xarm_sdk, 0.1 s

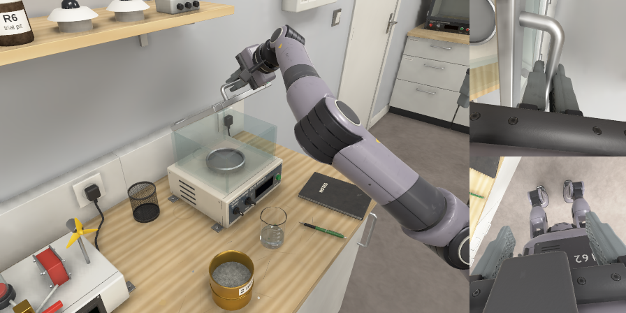R 339 27 396, 0 0 -100, 0 -100 0, 94. L 522 602 386, 55 53 -64, 46 44 77, 12. Camera -318 659 708, 83 -6 -55, -7 -100 -1
right.set_servo_cartesian([339.3, 26.9, 395.5, -179.9, -0.1, 0.0])
right.set_gripper_position(850)
left.set_servo_cartesian([522.2, 602.3, 386.2, 129.7, 0.0, 134.0])
left.set_gripper_position(108)

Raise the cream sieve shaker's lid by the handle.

right.set_servo_cartesian([340.2, 27.7, 395.2, -180.0, 0.0, 0.0])
left.set_servo_cartesian([542.5, 624.2, 411.0, 129.1, 0.4, 134.9])
left.set_gripper_position(77)
